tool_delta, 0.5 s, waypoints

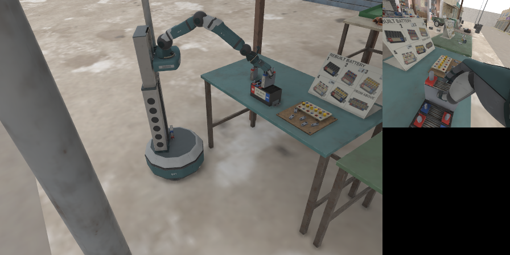R 449 884 1672, 42 87 26, 52 0 -85, 22, tips 14 27 124, 20 64 125, 3 64 126. Base. Camera 1919, -5 61 79, 100 9 0

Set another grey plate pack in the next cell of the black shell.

R494498508500500500485t505527490i500482494m501489496 B500500501
